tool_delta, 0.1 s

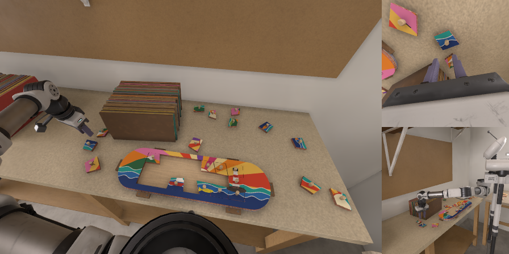R -442 509 446, 7 99 14, -92 1 40, 32. Base. Head -10 47. Camera 596, 0 73 68, 100 0 0

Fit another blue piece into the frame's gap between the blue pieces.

R502511529497499494500 B500500500 E501500
